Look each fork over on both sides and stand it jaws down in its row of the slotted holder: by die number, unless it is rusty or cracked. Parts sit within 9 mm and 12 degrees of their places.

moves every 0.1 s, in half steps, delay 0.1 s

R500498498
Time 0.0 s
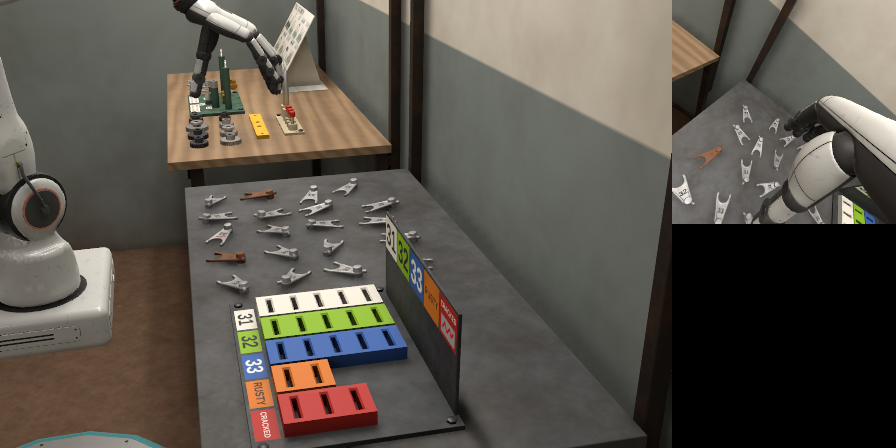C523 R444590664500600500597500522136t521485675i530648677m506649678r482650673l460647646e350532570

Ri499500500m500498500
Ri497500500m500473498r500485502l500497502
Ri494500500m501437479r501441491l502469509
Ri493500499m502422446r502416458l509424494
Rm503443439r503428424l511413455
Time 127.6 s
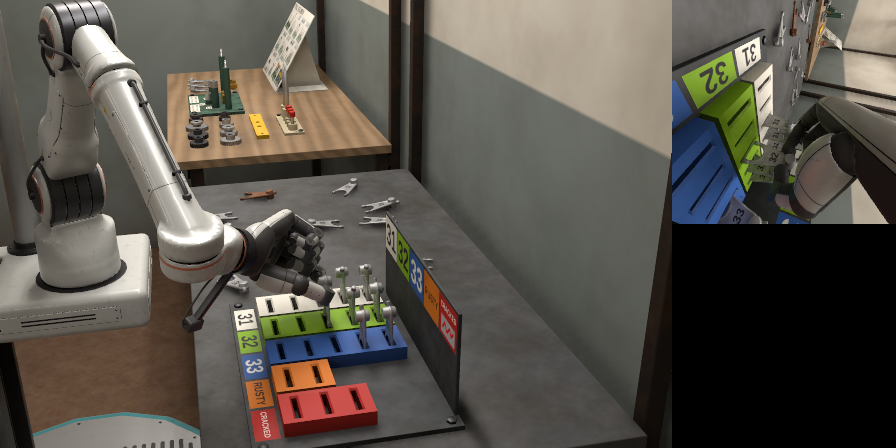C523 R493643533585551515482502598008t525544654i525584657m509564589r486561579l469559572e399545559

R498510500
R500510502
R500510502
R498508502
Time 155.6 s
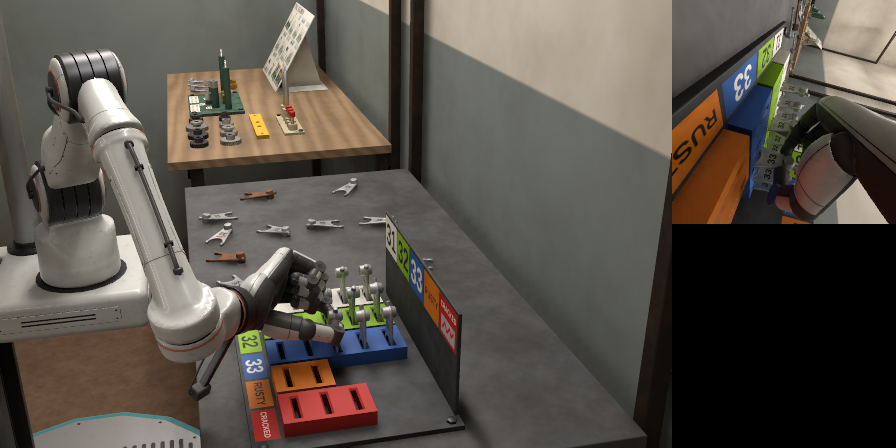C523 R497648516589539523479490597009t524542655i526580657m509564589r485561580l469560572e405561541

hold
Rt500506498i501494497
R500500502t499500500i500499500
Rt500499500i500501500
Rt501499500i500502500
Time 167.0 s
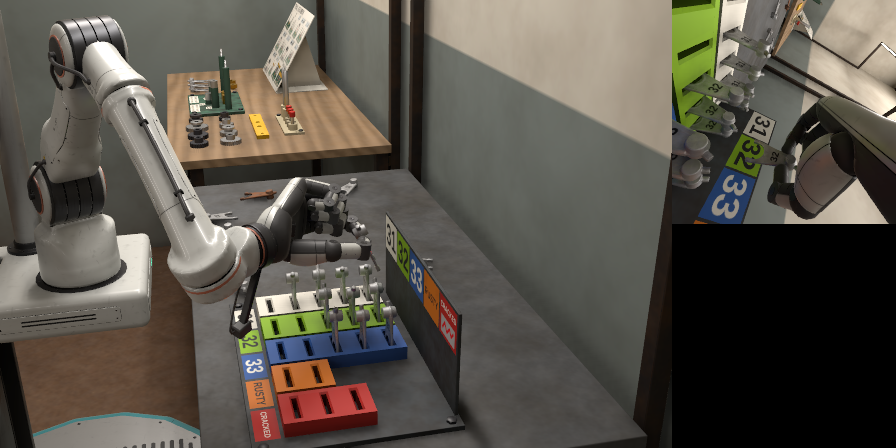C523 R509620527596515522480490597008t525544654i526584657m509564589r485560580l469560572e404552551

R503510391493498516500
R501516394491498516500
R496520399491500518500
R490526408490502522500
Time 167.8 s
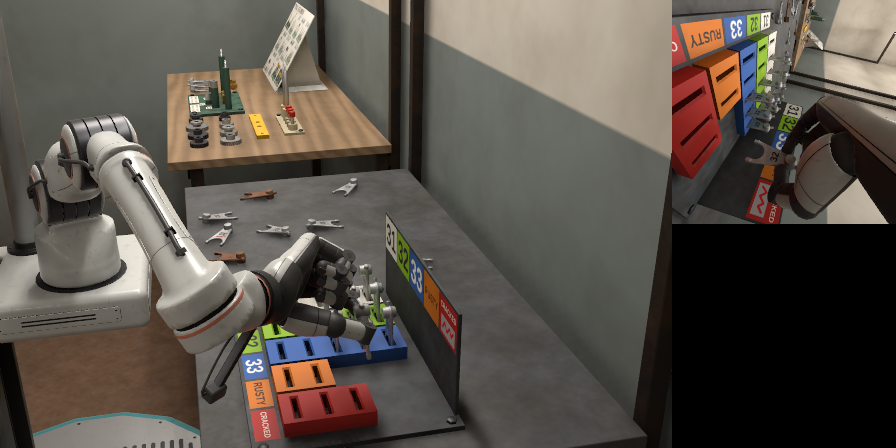C523 R506632483586546523477494597008t525544654i526584657m509564589r485560580l469560572e411585527

R496534480499504506500
R498518492
R500504498498502500500
hold
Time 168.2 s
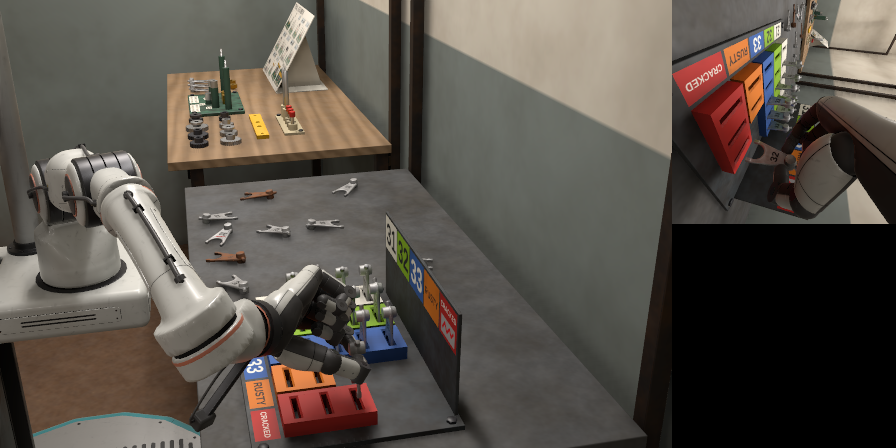C523 R504641477583552521479494598008t525544654i526584657m509564589r485560580l469560572e412595523

hold
hold
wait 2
R498496502
hold
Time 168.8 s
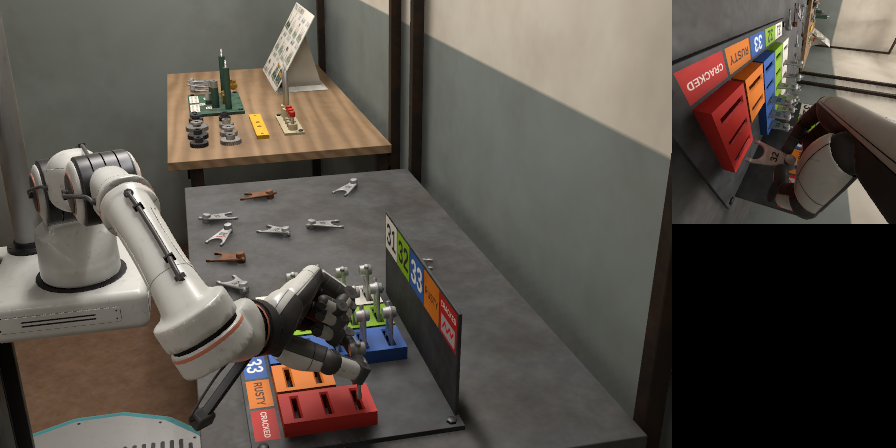C523 R504641477583553520480495598008t525544654i526584657m509564589r485560580l469560572e412594523

hold
hold
R498500502
R498504502498500502500
R498508502
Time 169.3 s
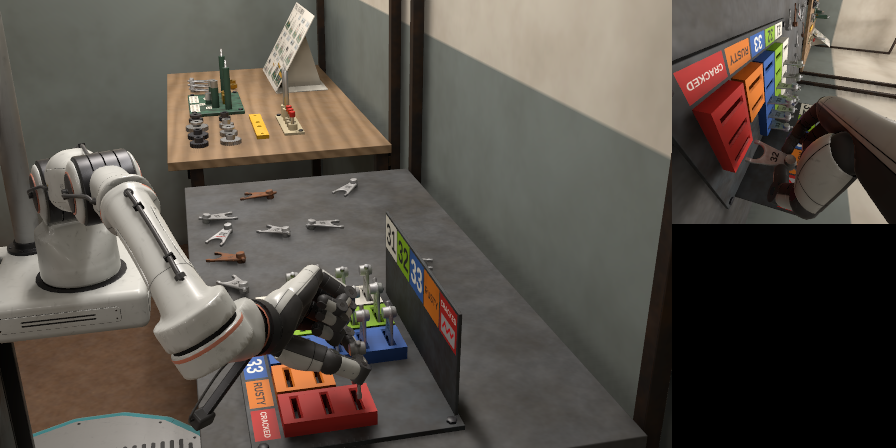C523 R504641477583553520480495598008t525544654i526584657m509564589r485560580l469560572e412594523

R498508502
R498510502
R498510502
R498510502
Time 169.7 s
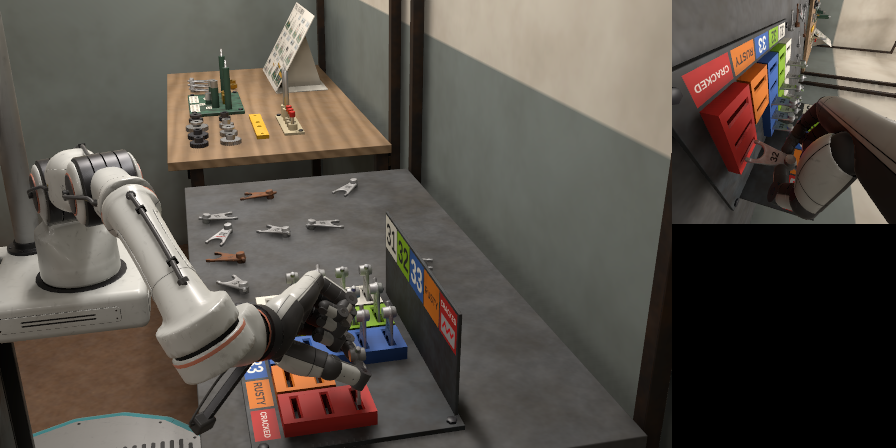C523 R504644477582554520480495598008t525544654i526584657m509564589r485560580l469560572e412594523

R498508502
R498508502
R498508502
R498510502
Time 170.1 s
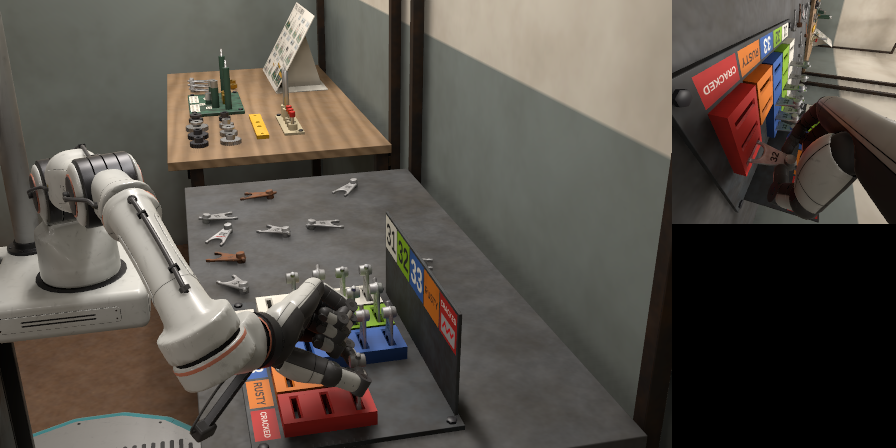C523 R504646477582554520480495598008t525544654i526584657m509564589r485560580l469560572e412595523

R498510502
R498508502
R498508502
R498508500
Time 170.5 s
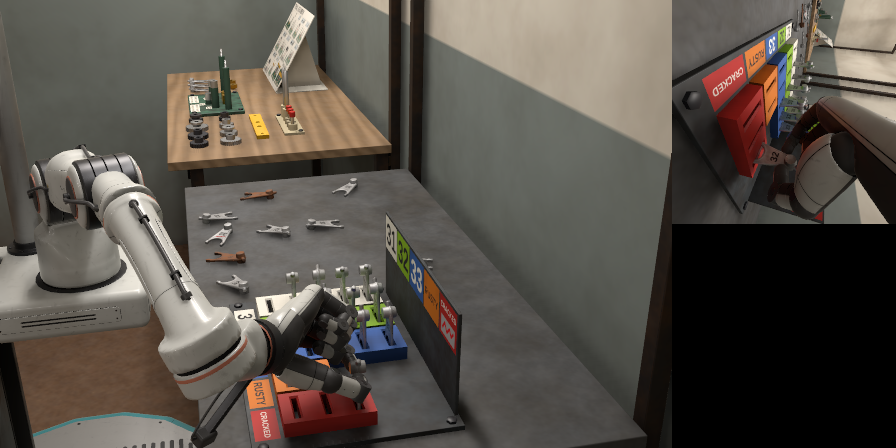C523 R504648477582554520480495598008t525544654i526584657m509564589r485560580l469560572e412596523

R498506500
hold
hold
R500500502t501506498i501494497
Rt500501500i500499500
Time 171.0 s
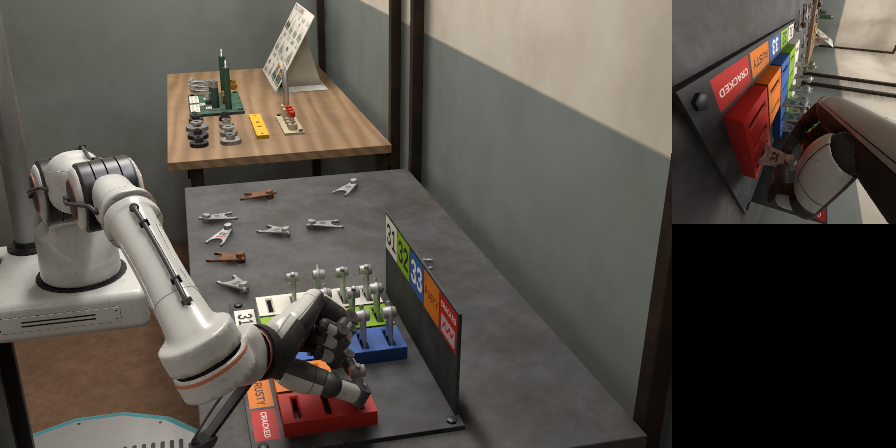C523 R504650477582554520480495598008t525544654i526584657m509564589r485560580l469560572e412596522

Rt500499500i500501500
Rt500498500i500501500
R498498502t500498500i500502500
Rt501497500i500502500
Rt500492502i499510499m500499505r500498503l500499502
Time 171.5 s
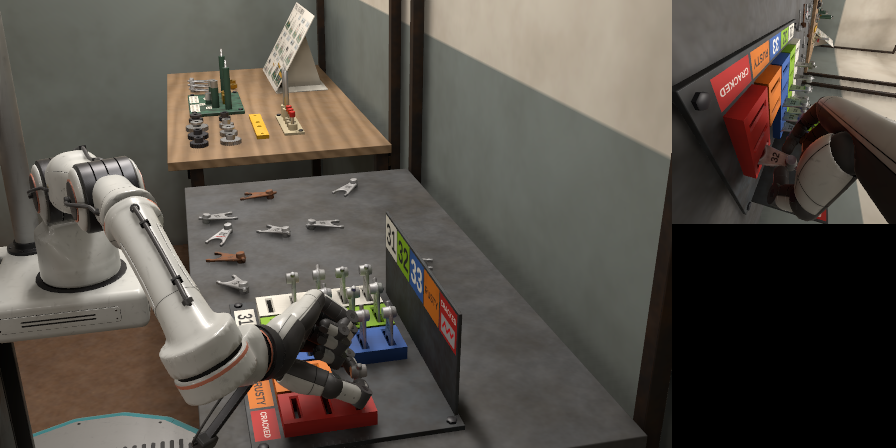C523 R504650477582554520480495598011t524542655i525586657m509564589r485560580l469560572e412597522

R496496503t498488502i498514499m500498510r500499505l501497507
R485484499t498491502i498513500m500497511r500499505l501498505
R471470496502500500500t499496499m500500509r500499509l501498507
R446456495508504500500t500500499m500500506l500500504
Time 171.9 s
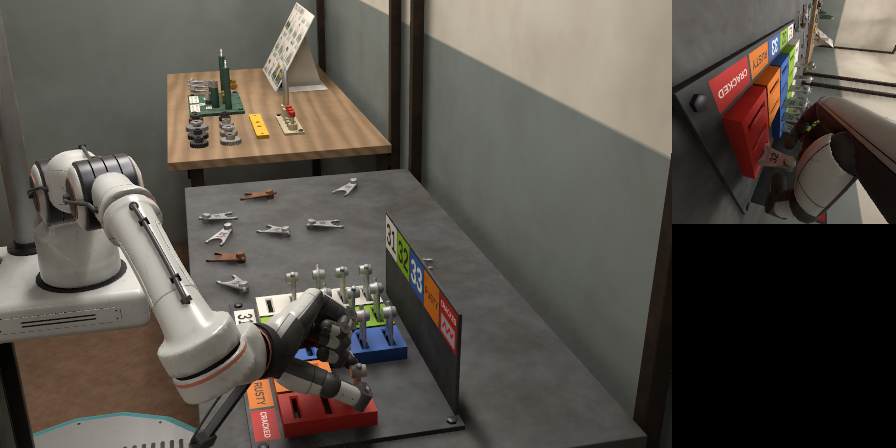C523 R503649477582554520480495598028t523531657i523599656m509561598r486559585l469557578e412595523

R428444498518510496500m500501504r500499507l500500502
R433444513529518492500r500500503l501500502
R449452529538522488500r500500502l501500502
R474456544544522485500m500500501
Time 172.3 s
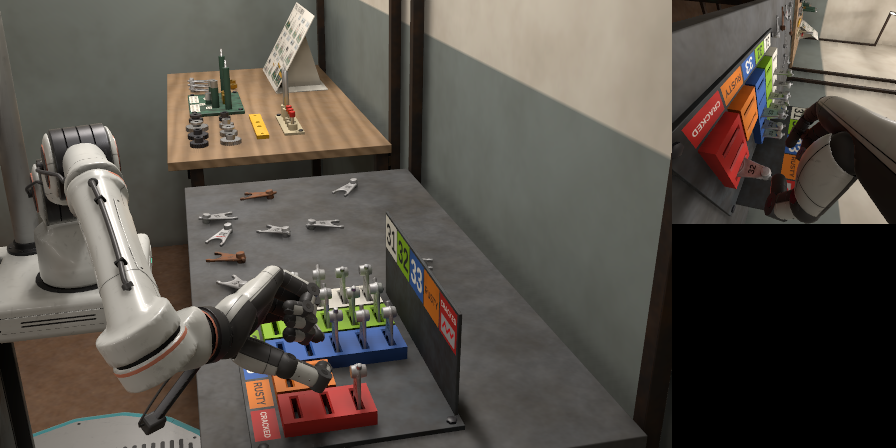C523 R490638477585549519488484598029t523531656i523602657m509562604r486557593l469557581e403582524

R494456552544524483500l500499502
R514454560545524481500
R529452564545526481500l501499501
R539454562543526481500
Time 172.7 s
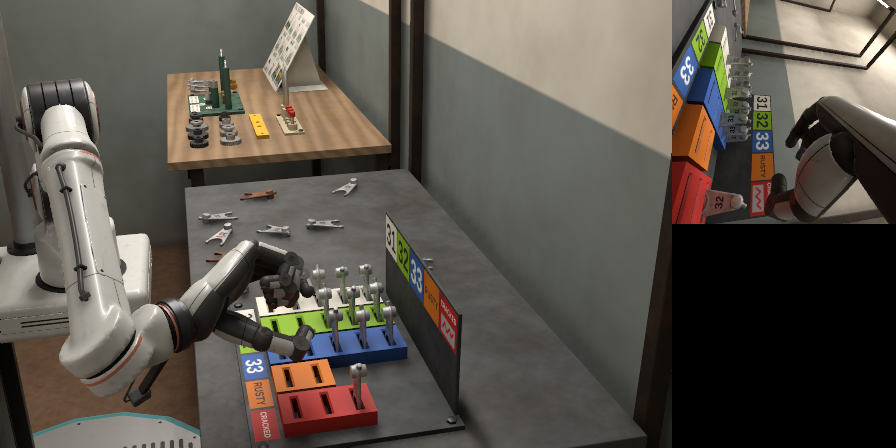C523 R489627487594532515502454589029t523531656i523602657m509562605r486557594l469556584e397568531

R545454564543526481500
R552460565543528481500
R556464566544532483500
R556470568544534487500
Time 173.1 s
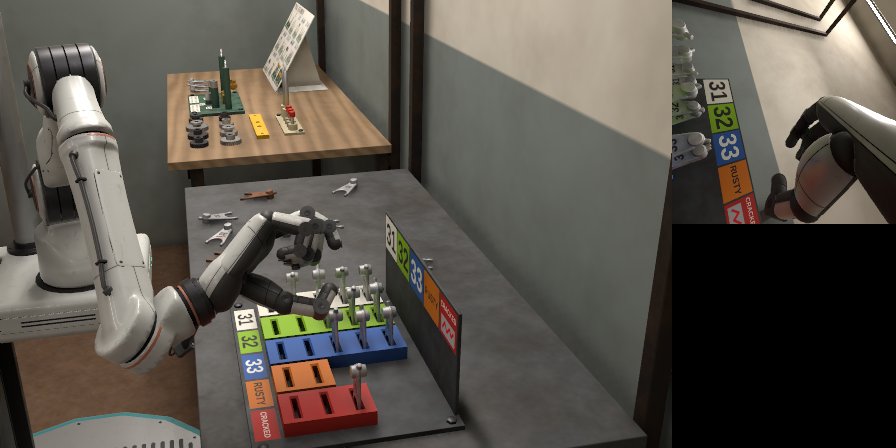C523 R499617500599517502511427568029t523531656i523602657m509562605r486557594l470556584e399557541

R553478571543534491500
R547490574544534493500
R540498578542536498500
R530508580541536500500
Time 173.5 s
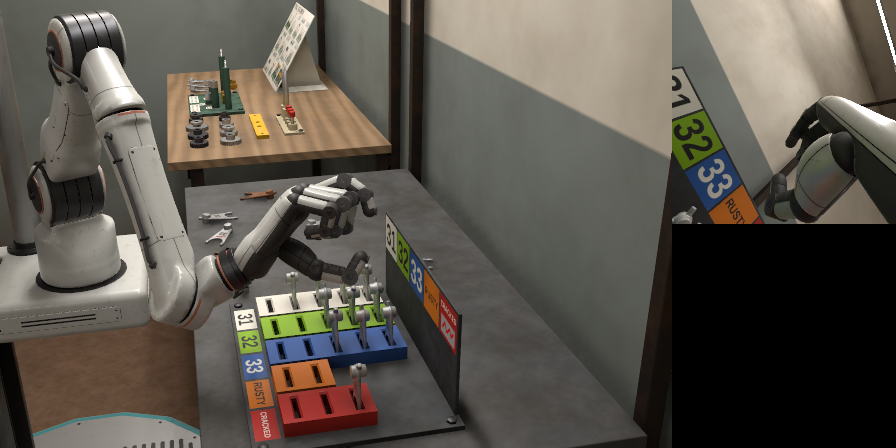C523 R511612513597514481520409536029t523531656i523602657m509562605r486557594l470556584e403548557

R521514584539536502500
R508520582538534507500
R497520578536532507500
R487522576536532507500
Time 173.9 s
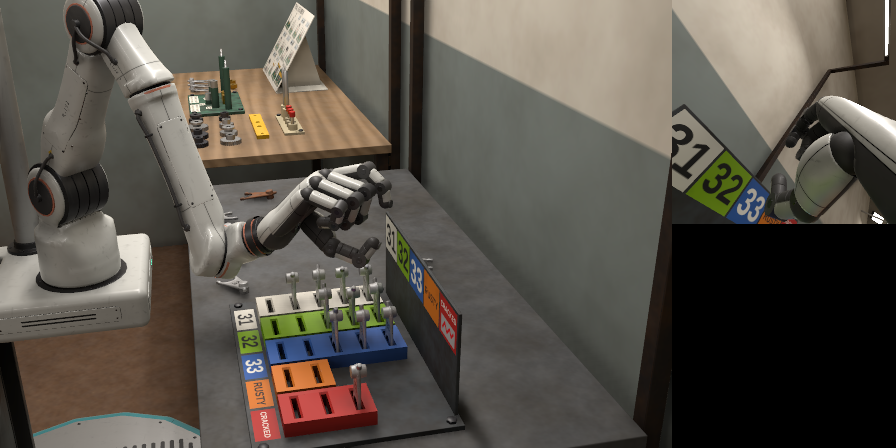C523 R515615529589525461527404500029t523531656i523602657m509562605r486557594l470556584e404540577

R480522575538530507500
R476520574540528504500
R476520572542528504500
R480522573544528504500
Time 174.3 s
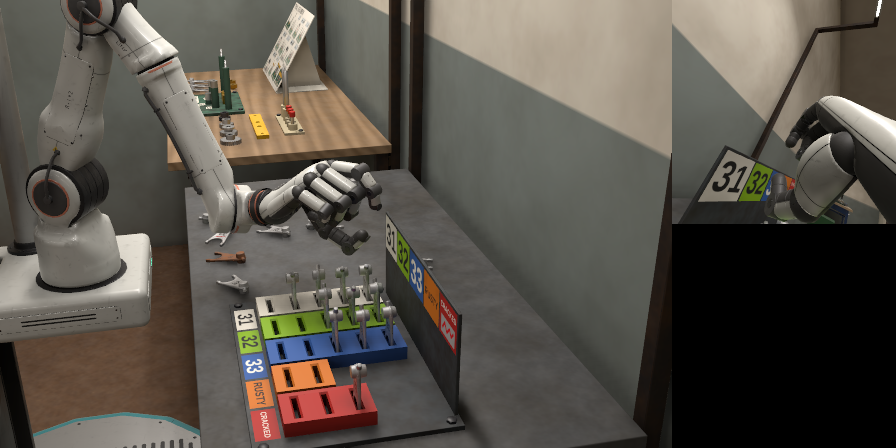C523 R511621545577541452527410467029t523531656i523602657m509562605r486557594l470556584e398536592

R482524575545526503500
R489526576548524505500
R495526578550522504500
R504528581550522504500
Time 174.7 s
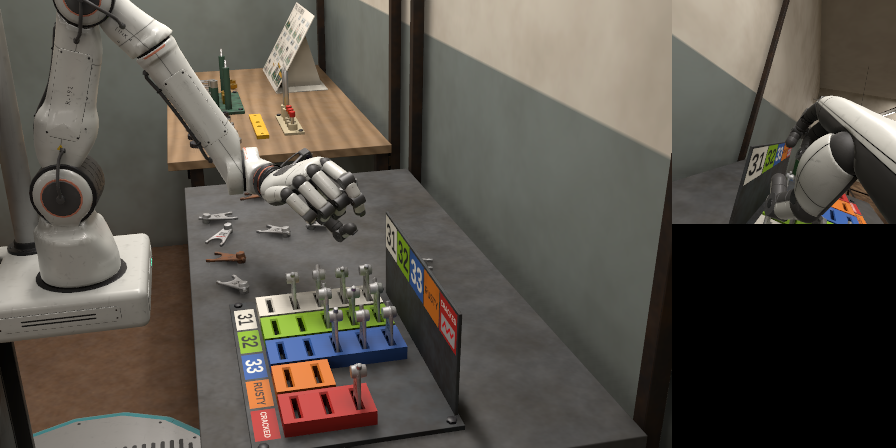C523 R506628561567559454518427434029t523531656i523602657m509562605r486557594l470556584e391534600

R513530583550522506500
R523532585551520508500
R533536585551518510500
R546542578549518513500
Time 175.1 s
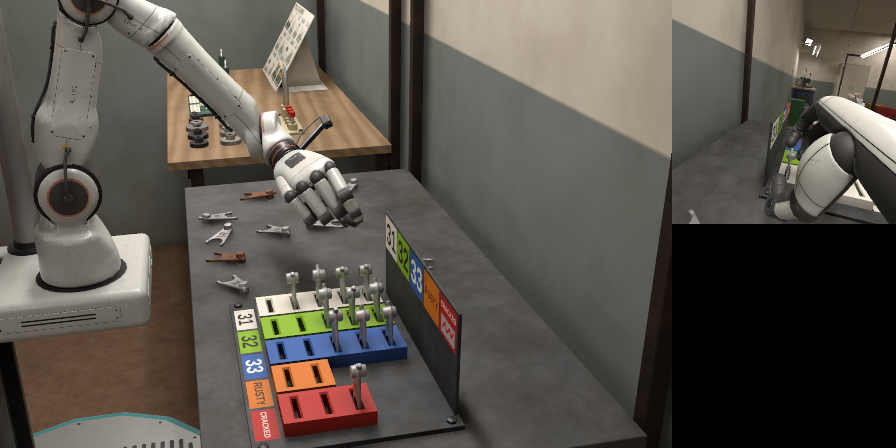C523 R507636580558575468506457410029t523531656i523602657m509562605r486557594l470556584e391534604

R559552572545520513500
R566562554540518515500
R564568536533514514500
R550558516522508508500
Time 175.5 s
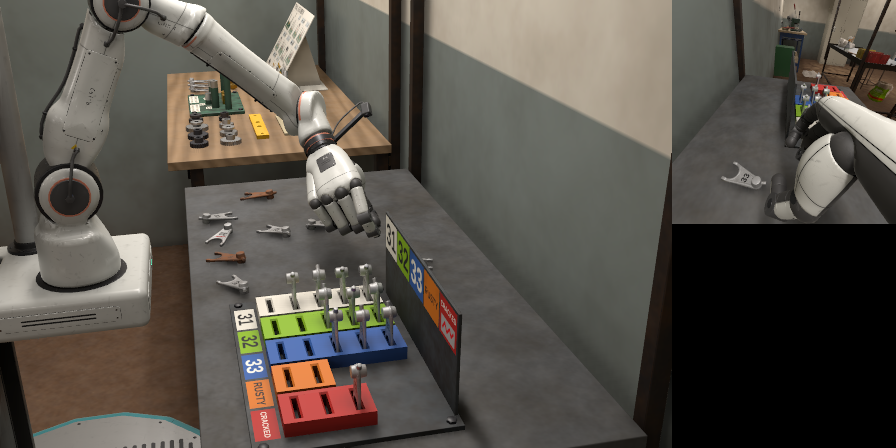C523 R517648596547587487494489401029t523531656i523602657m509562605r486557594l470556584e405539609

R531540502511504504500
R513516495
hold
R501498496
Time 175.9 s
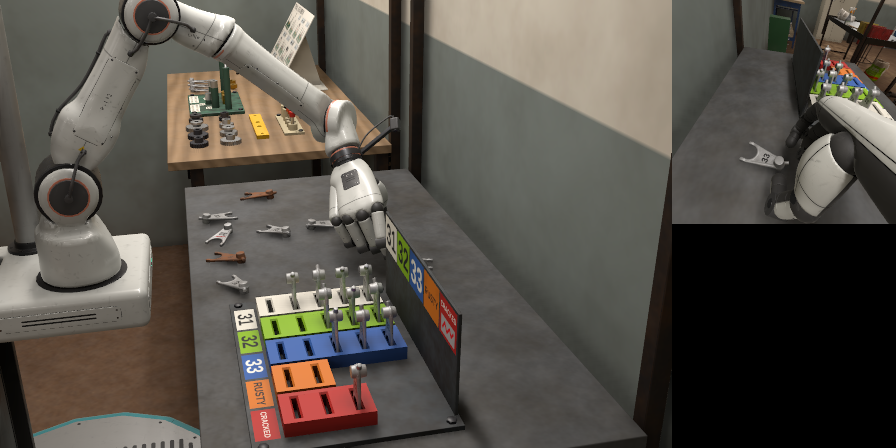C523 R524658599542591494489499401029t523531656i523602657m509562605r486557594l470556584e415544611

hold
hold
hold
R499498496
R499498494
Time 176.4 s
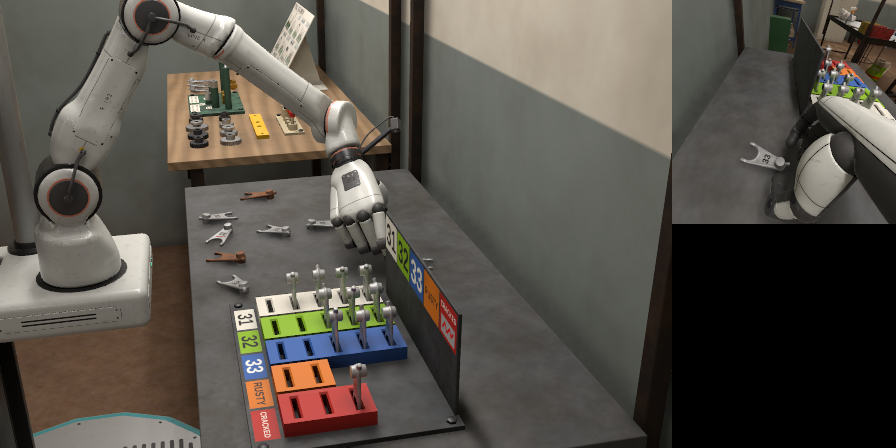C523 R525658599542590495490499401029t523531656i523602657m509562605r486557594l470556584e415544611

hold
hold
hold
R502506498t501505499i501495500
R507514496502502502500
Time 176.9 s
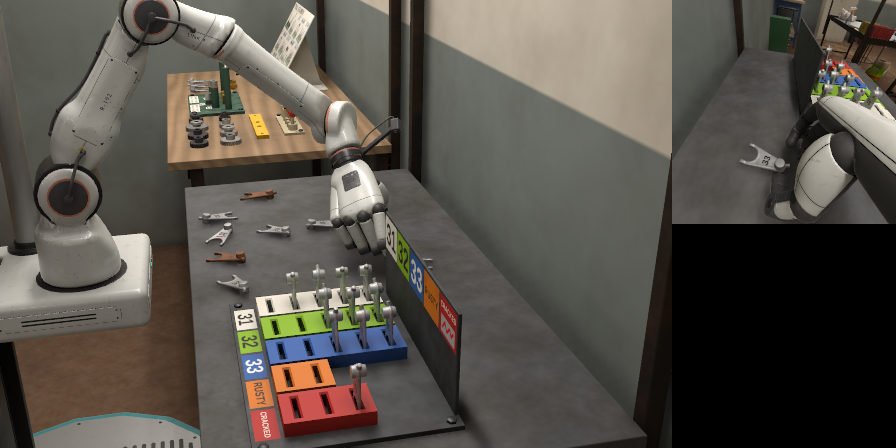C523 R525658598542590495490499401029t523531656i523602657m509562605r486557594l470556584e415544611

R511522496
R511524496t500504500i500495500
R508522498t500504500i500495500
R506514499i500495500
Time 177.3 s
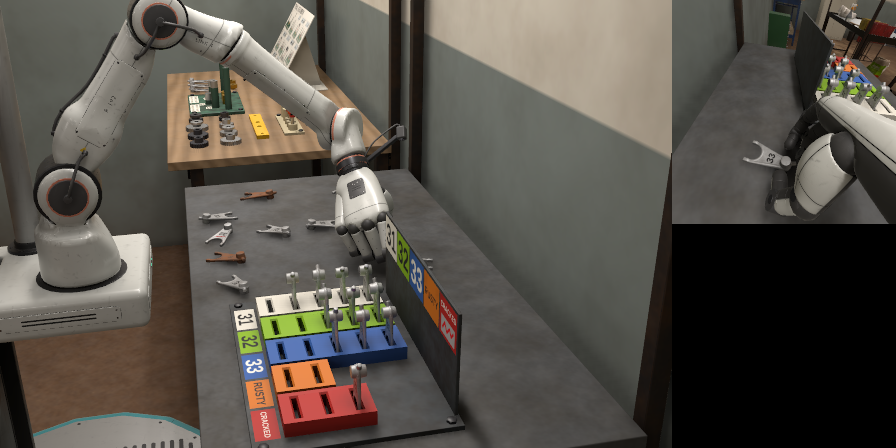C523 R527663598541591495489500401021t524536655i524596657m509562605r486557594l470556584e419546611

R502506500t501503500i501494500
Ri501495500
Rt501503500i501495500
Rt500503500i500495500
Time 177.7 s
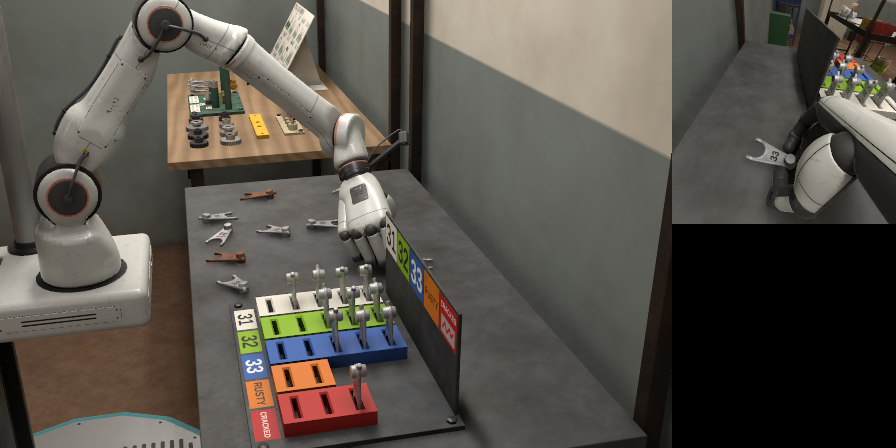C523 R528665598542591495489500401013t524540655i525589657m509562605r486557594l470556584e420547612

R498500498t499503500i500495500
Rt499504500i500495500
Rt500501499i501498499
Rt500505498i501495497m500500497r500500497l500500498
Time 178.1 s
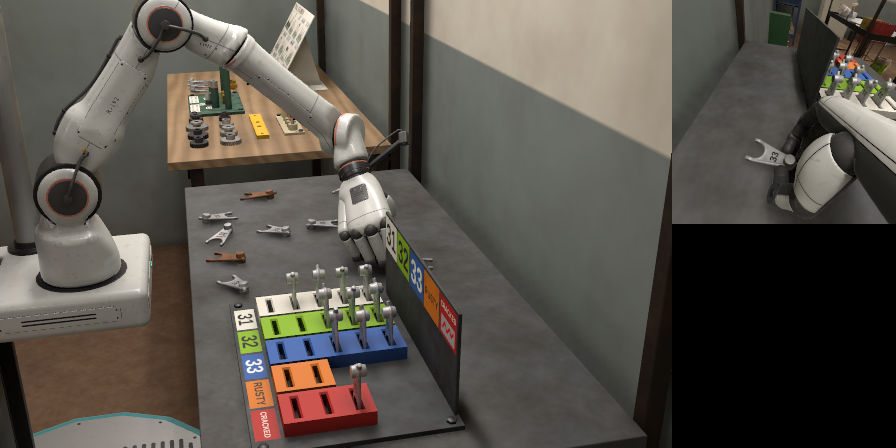C523 R528665598542591495489500401009t524543655i525585657m509562605r486557594l470556584e420547612

Rt501509496i502491495m500499495r500500496l501500496
Rt501507498i501494497r500500496
Rt500505499i500495499m500500495r500500496l501501496
Rm500500495r500500496l501501496
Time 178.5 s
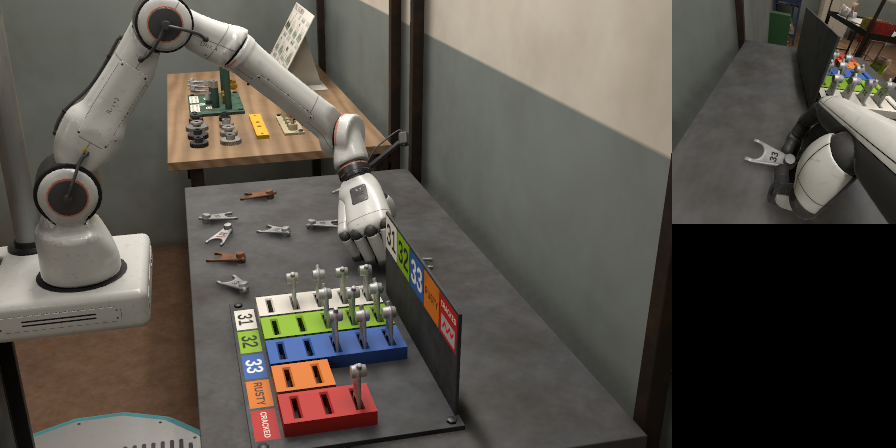C523 R528665598542591495489500401007t525544654i526584656m509561601r486557590l470556581e420547612

Rr500501496
Rt501506498i501494497m500500496r500501496l500501497
R500498498t501508497i502492496m500500496r500501496l500501497
R497484496494498501500t501509497i502491496m500500496r500501496l500501497
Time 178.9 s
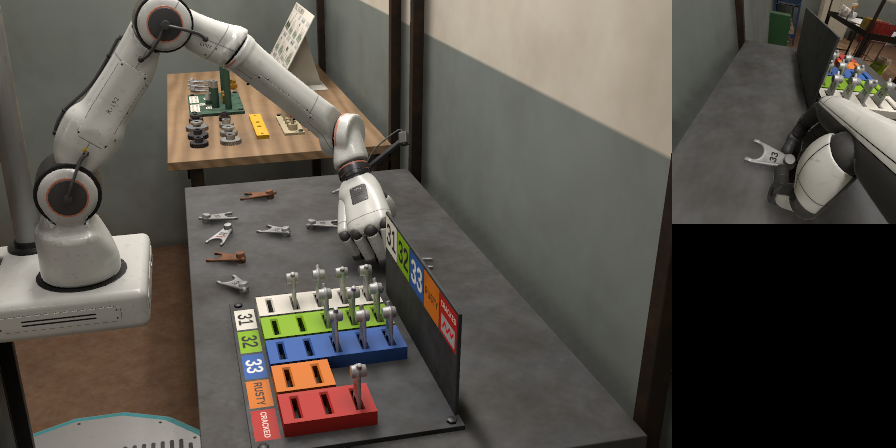C523 R528665598542591495489500401007t525544654i525584657m509561596r486558586l470557577e420547612

R493468495486492501500t501505498i501495497m500501496r500501496l500501497
R491450494473482499500i501495498
R489438488463474497500m500502498r499502498l500501498
R488430482458472492500t501507498i501494497m500502498
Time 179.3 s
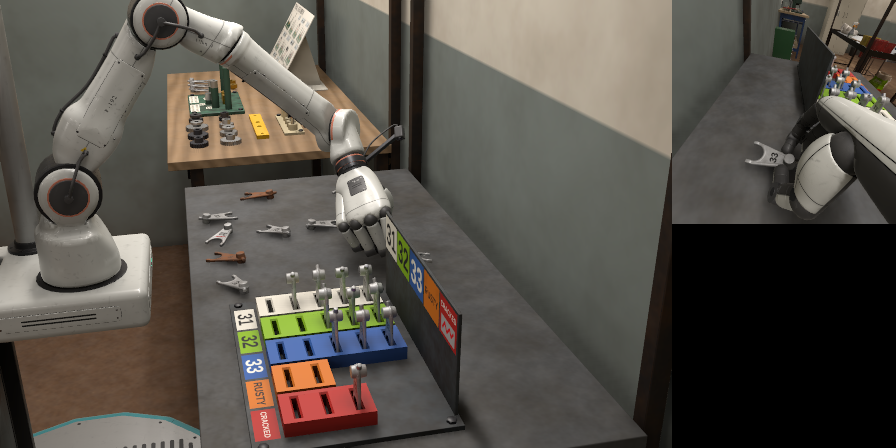C523 R527659596542590488496489401008t525544654i526584657m509562591r486559581l469558573e417546612

R485428478455470491500t501508497i501492496r499502499
R481426475453468489500t501509497i501491496
R478424470453468489500t501510496i501490495
R476422464453470487500t501511496i502490495
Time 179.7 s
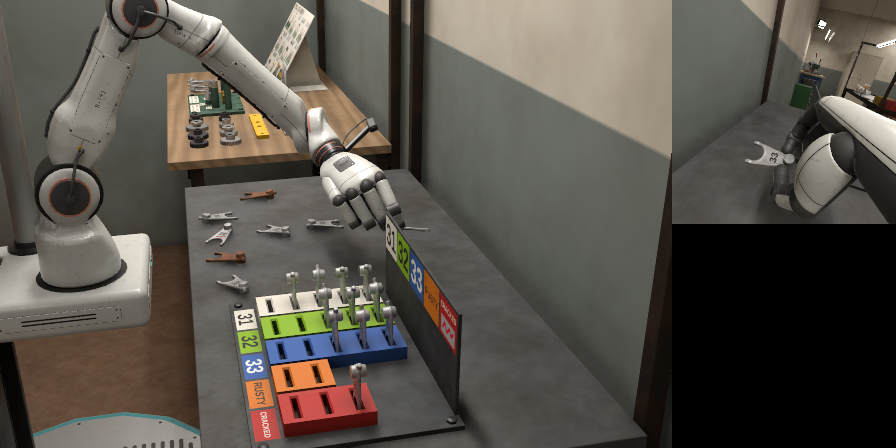C523 R525643591551581471516457411008t525544654i526583657m509564589r486560580l469559572e408540611

R478424460453472489500
R480422459451472489500
R482424459451472489500t502511496
R487428458451474489500
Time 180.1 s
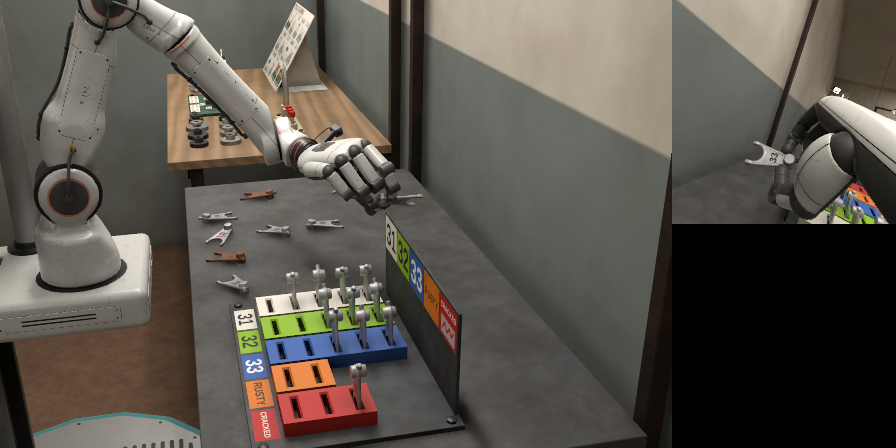C523 R521626583565564458530428437008t524544654i526583656m509564589r486561580l469559572e397536606

R493432455451476489500
R500436451449478492500
R505442446450480494500
R512452438452482495500
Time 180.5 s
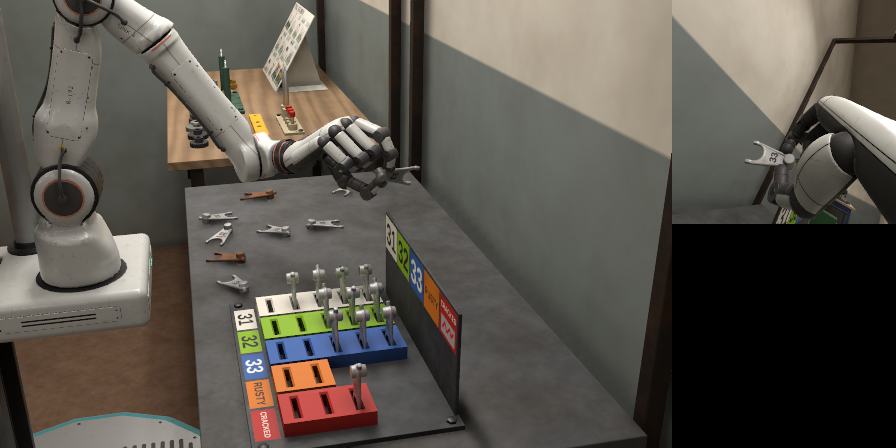C523 R520610574577543452534410474008t525544654i526583656m509564589r486561580l469559572e391534600

R516464436456484496500
R511478453467486498500
R504488477479490498500
R498494492
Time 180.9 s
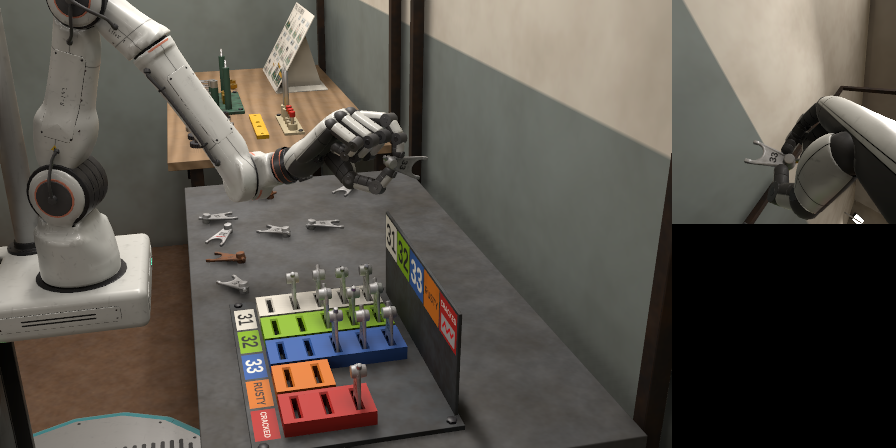C523 R524601562583526451535407508008t525544654i526583656m509564589r486561580l469559572e392534595

hold
hold
R498498500500500500500
hold
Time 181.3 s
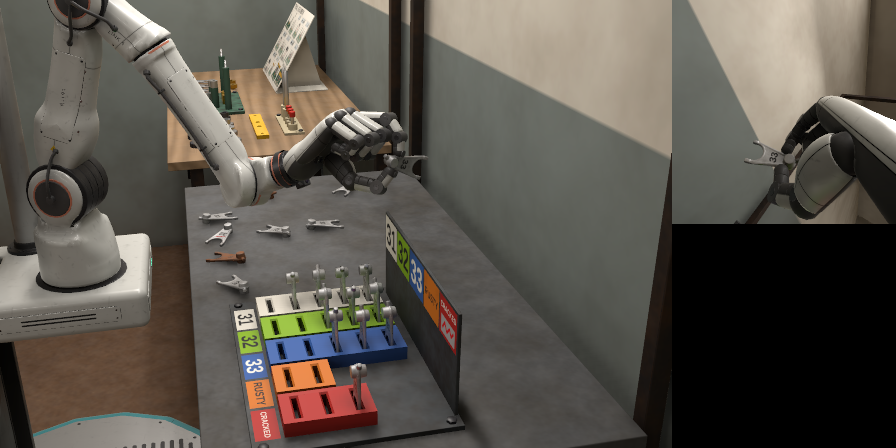C523 R524601561584524452533407513008t525544654i526583656m509564589r486561580l469559572e393534594

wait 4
R498500500
hold
hold
hold
R499496496494496501500
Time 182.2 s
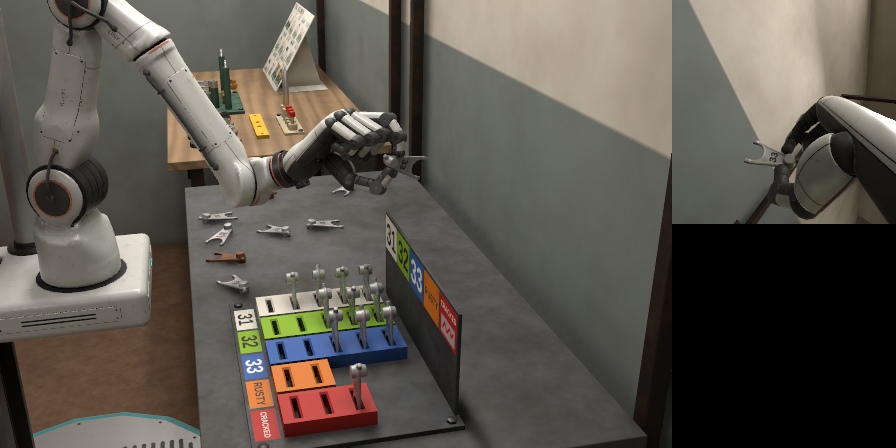C523 R524601561584524452534407513008t525544654i526583656m509564589r486561580l469559572e393534594

R496494489486490501500
R480502471476484503500
R463512456467480507500
R453516448463476507500
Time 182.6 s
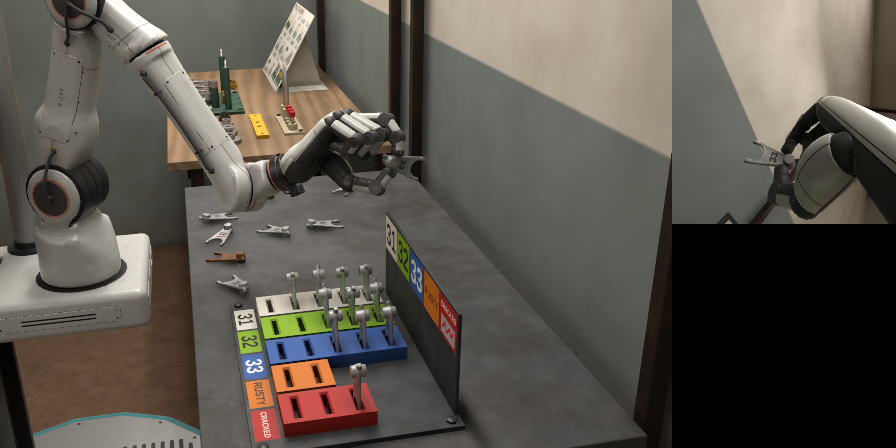C523 R522601559587520455534409525008t525544654i526583656m509564589r486561580l469559572e392534592

R451518447463474509500
R452518442461470510500
R453518438461468510500
R452522434464466513500
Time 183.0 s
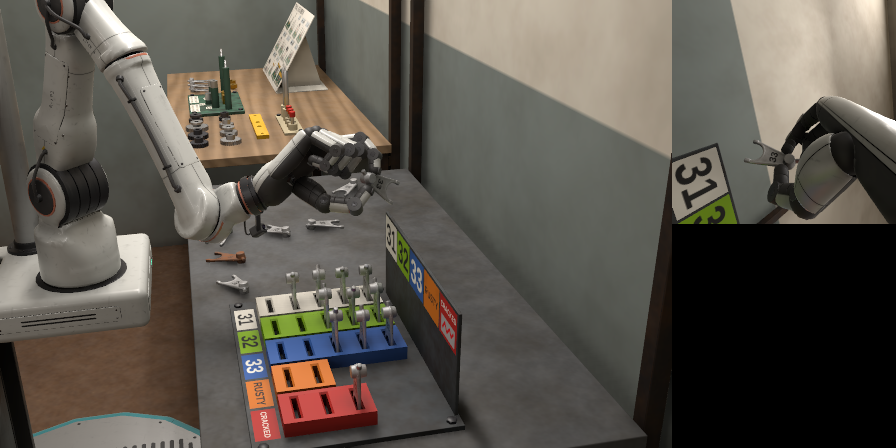C523 R512604548594514468531423556008t525544654i526583656m509564589r486561580l469559572e391535583

R452526432464466515500
R449532429465464517500
R448540425465464521500
R449548427466464525500
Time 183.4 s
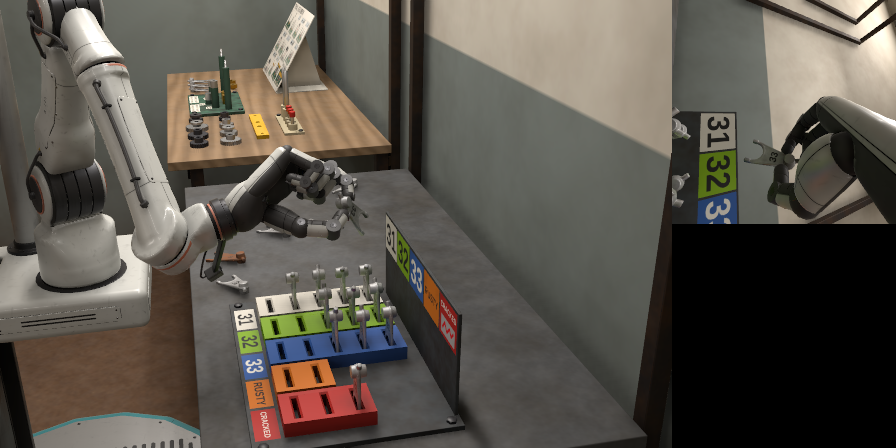C523 R502610535598517489519445581008t525544654i526583656m509564589r486561580l469559572e391538570

R451552430467464527500
R456558435467466529500
R464560440467468531500
R478564449465468527500
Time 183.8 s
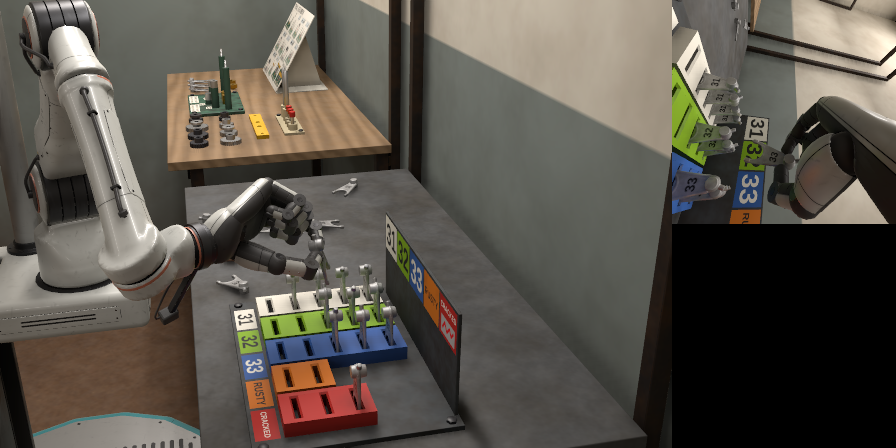C523 R490623521593535509502469595008t525544654i526583656m509564589r486561580l469559572e393545556

R490564461466470523500
R497554476475480515500
R500538488483490507500
R502520498
